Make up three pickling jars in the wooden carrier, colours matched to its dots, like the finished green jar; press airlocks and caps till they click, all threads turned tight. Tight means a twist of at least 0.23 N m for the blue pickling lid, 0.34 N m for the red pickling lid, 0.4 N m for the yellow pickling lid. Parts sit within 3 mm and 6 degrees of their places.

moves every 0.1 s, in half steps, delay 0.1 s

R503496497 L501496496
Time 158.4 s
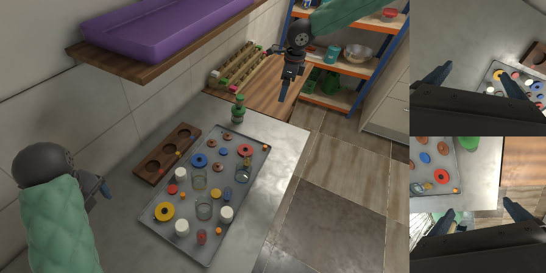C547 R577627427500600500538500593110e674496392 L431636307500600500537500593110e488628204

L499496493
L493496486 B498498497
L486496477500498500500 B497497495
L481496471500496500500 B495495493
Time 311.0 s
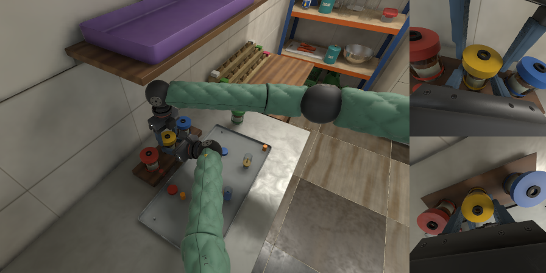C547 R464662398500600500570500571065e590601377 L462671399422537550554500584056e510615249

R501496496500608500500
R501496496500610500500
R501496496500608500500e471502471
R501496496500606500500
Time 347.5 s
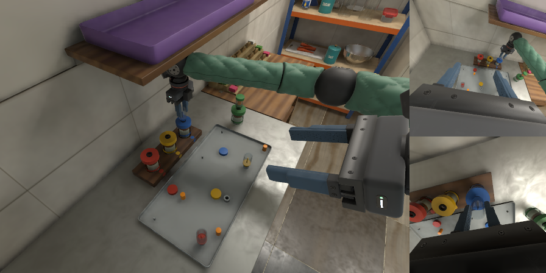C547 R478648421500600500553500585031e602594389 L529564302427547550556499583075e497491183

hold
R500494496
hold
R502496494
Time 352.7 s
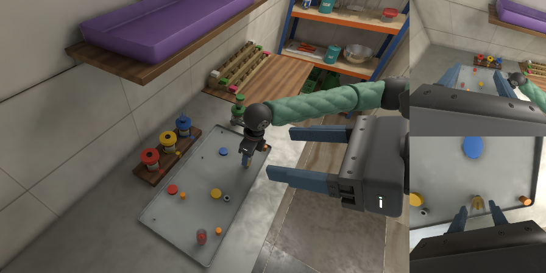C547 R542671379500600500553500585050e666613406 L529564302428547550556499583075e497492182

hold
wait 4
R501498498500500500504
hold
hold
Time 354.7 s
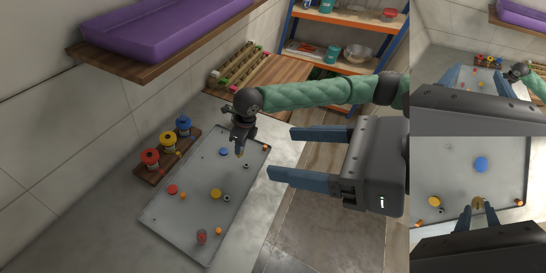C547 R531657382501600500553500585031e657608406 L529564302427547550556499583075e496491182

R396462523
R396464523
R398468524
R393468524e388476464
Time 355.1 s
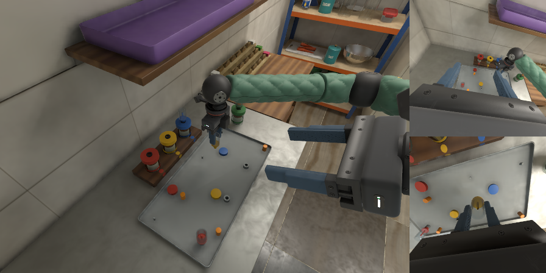C547 R508650387501600499553500585031e636606402 L529564302428547550556499583075e497491183

R391470525e385470458
R391474525e380468450
R392478523
R394480522
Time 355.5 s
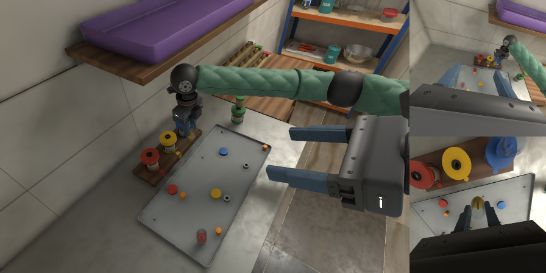C547 R484645393501600499553500585031e613600394 L529564302427547550556499583075e497491183

R405486522
R423492519
R454500512
R479506504
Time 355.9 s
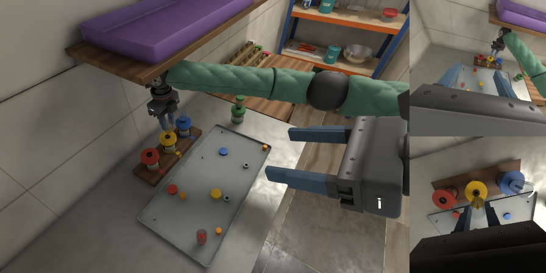C547 R465643397501600499553500585031e593593382 L529564302428547550556499583075e497491183

R497506503501500503500
hold
hold
hold
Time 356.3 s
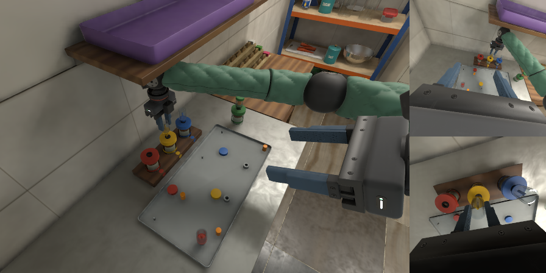C547 R463644398500600500553500585031e590593379 L529564302428547550556499583075e497491183

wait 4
R504496500
hold
hold
hold
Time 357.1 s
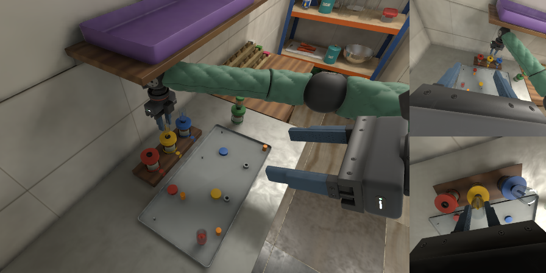C547 R464644398500600500553500585031e590593380 L529564302428547550556499583075e497491183

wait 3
R503500497
R505504498
R504510500
R503514499
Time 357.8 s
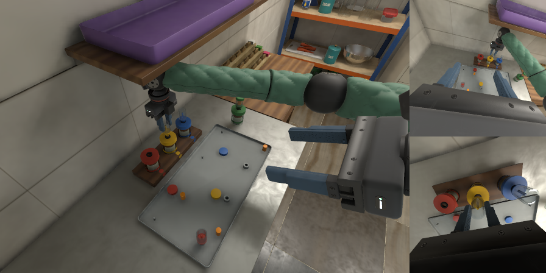C547 R464645398500600500553500585031e590594380 L529564302428547550556499583075e497491183

R501514498
R501512498
hold
R503498497
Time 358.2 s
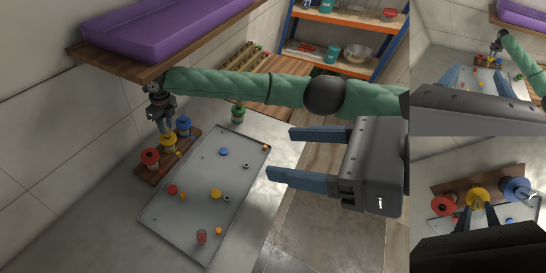C547 R464649398500600500553500585031e590595379 L529564302428547550556499583075e497491183

hold
hold
R503504499
R503510499
R503518499
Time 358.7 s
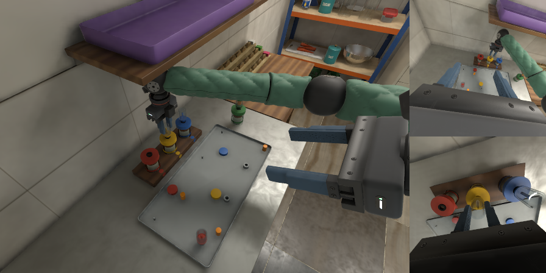C547 R464649398500600500553500585031e590595379 L529564302428547550556499583075e497491183

R503524499
R503530499
R503534499
hold
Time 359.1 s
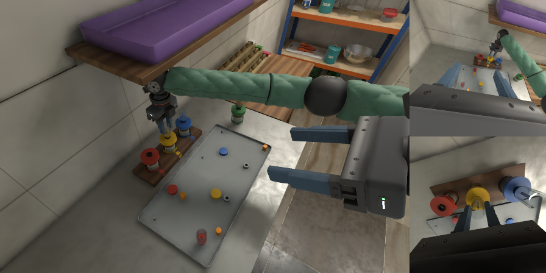C547 R464649398500600500553500585031e590595378 L529564301427547550557499582075e497491183

R503534497
hold
hold
R503528497
R503520497e487502488
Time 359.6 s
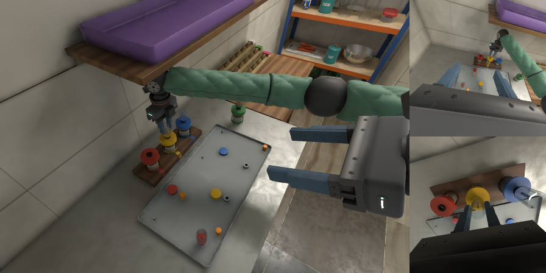C547 R464649398500600500553500585031e589595378 L529564302428547550557499582075e496492183

R503510497
R503500497
R501494496
R501488496
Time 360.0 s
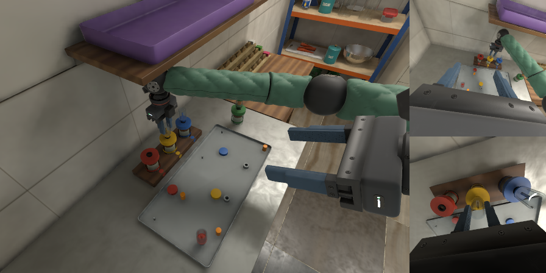C547 R464649398500600500553500585031e590595379 L529564302428547550556499583075e497492183

R504488495
R506488496
hold
hold
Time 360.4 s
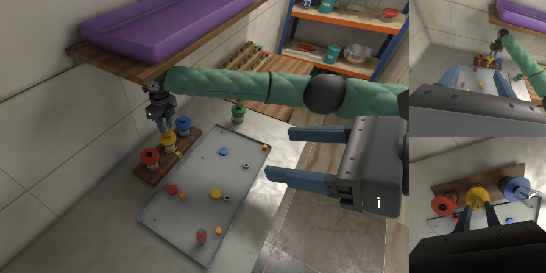C547 R464648398500600500553500585031e590594380 L529564302428547550556499583075e497491183

hold
hold
hold
hold
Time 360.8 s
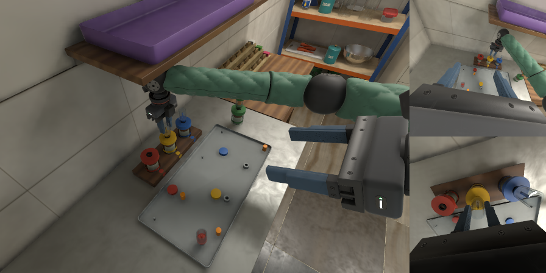C547 R464648398500600500553500585031e591594380 L529564302428547550556499583075e497491183

hold
R501494498
R500494500
R500498500
R501500498
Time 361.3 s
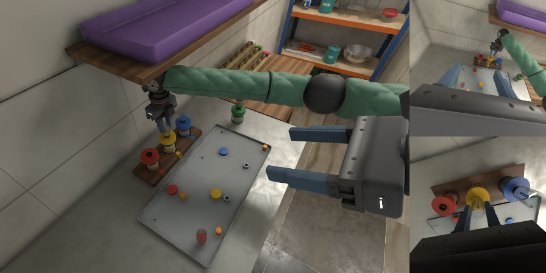C547 R464648398500600500553500585031e590594379 L529564302428547550556499583075e497491183

R501502496
R503500497500500500513
hold
hold
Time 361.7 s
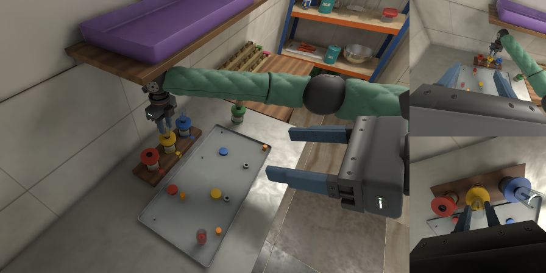C547 R463649398500600500553500585037e590595379 L529564302428547550556499583075e497491183

hold
R501496498
R501486498
R503474499
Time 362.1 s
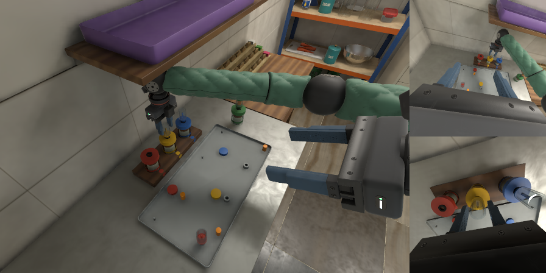C547 R463649398500600500553500585044e590595379 L529564302428547550556499583075e497491183

R506468496
R512468492
R528476483
R549484470
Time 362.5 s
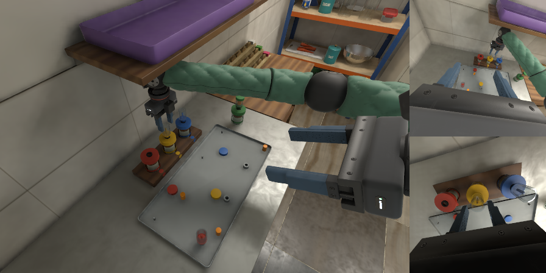C547 R465643397500600500553500585044e591593380 L529564302428547550557499582075e497491183

R568494454e552524532
R580498440500500500503e561528535
R584502430e562532529
R580506424
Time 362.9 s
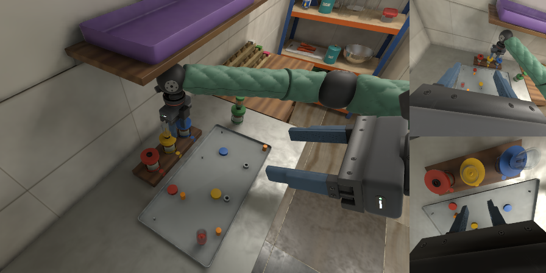C547 R480642387500600501553499585044e605597390 L529564302428547550557499582075e497491183

R571506419
R565510412
R557512406
R549512403e512526496
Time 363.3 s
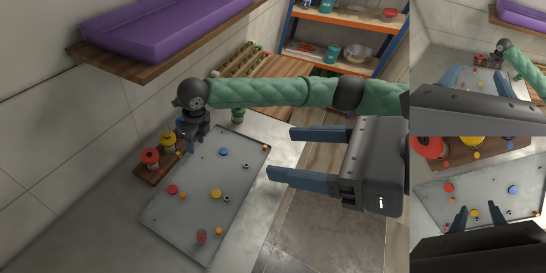C547 R495644370500600501553500585047e617605394 L529564302428547550556499583075e497491183

R542514396e502528490
R532514394e490528483
R520516392e477530476
R512516395500500500503e469528470
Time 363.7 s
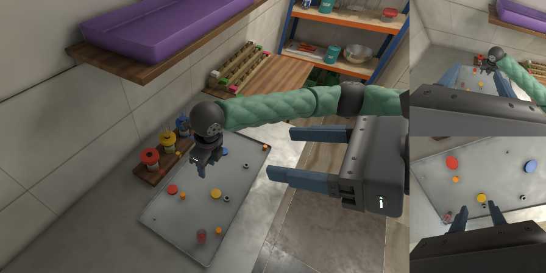C547 R503648349500600500553500585047e620610394 L529564302428547550556499583075e497491183

R504520394e460530465
R495520395e454528460
R489520394
R483522396
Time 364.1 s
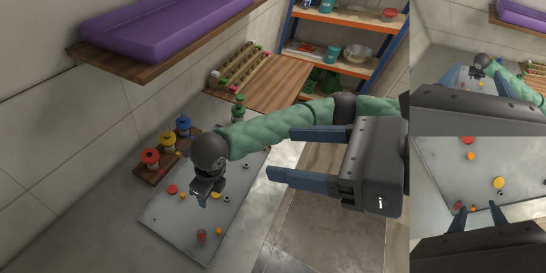C547 R503653327500600500553500585050e614616388 L529564302428547550556499583075e497491183

R482524411
R483526429
R488524454
R495518481
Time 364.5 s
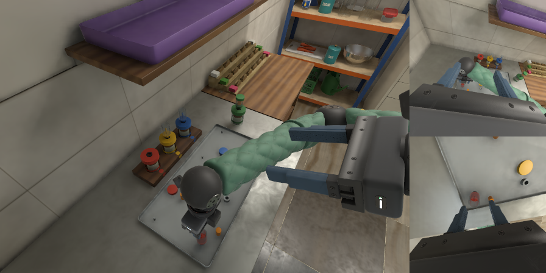C547 R499659309500600500553500585050e604621378 L529564302428547550557499582075e497491183

R499510493
hold
hold
hold
R503496499
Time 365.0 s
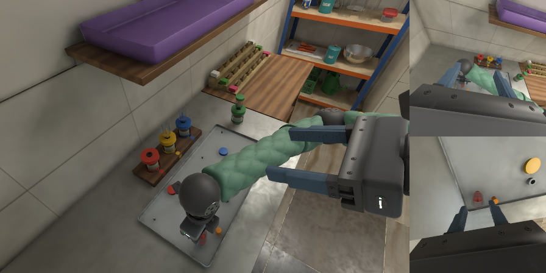C547 R499661308500600500553500585050e603623376 L529564302428547550556499583075e497491183

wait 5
R501506498
R501518498
R501532498
R500538500
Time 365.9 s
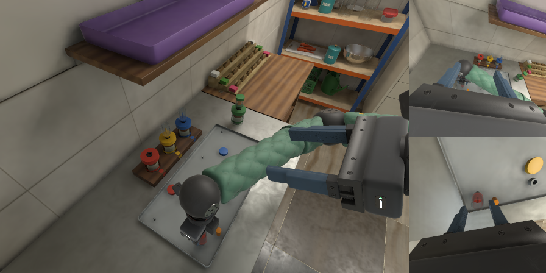C547 R499663308500600500553500585050e603624376 L529564302428547550556499583075e497491183

R501536498e502512494
R501524498
R503510499
hold
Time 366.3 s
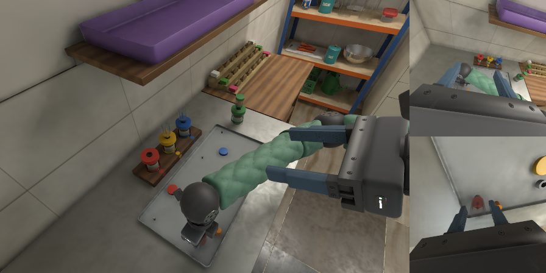C547 R498671308500600500553500585050e604626375 L529564302428547550556499583075e497491183

hold
R501498498500500500474
hold
hold
hold
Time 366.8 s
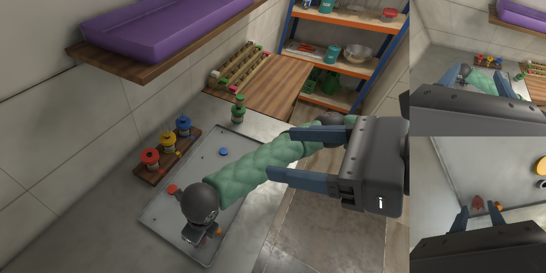C547 R499671308500600500553500585033e605626375 L529564302428547550556499583075e497491183

hold
hold
R501482498500500500490
R500468500
R494458509
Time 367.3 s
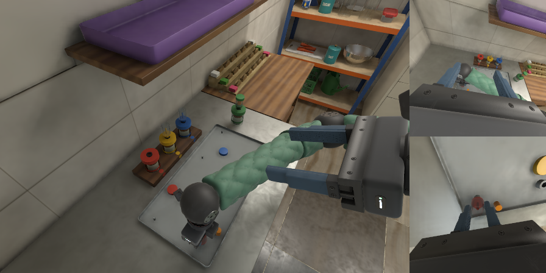C547 R499670308500600500553500585031e604626375 L529564302428547550556499583075e497491183

R485454522
R466450547
R451450569
R444456581e476458506
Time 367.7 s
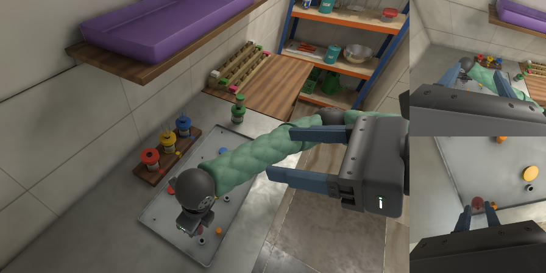C547 R494661314500600500553500585031e602621377 L529564302428547550556499583075e497491183

R441460584e473456502
R436462589e471460497
R440468586e468462494
R439470588e464464488
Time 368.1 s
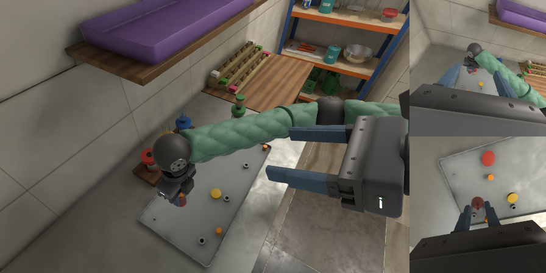C547 R481652332501600500553500585031e598612378 L529564302428547550556499583075e497491183

R436468591e457458483
R436472589e453458477
R436472591e449456471
R436476589e444458462
